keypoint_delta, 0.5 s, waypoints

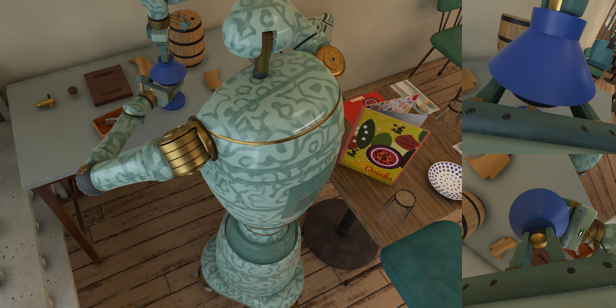R -211 808 1008, 0 100 0, 4 0 -100, 25. L -210 912 1009, 45 8 89, 89 0 -45, 90. Base. Camera 1850, 1 81 59, 100 -2 0

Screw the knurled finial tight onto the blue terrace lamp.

R501500500500499512500500490 L501498499490503505508503495 B500500500
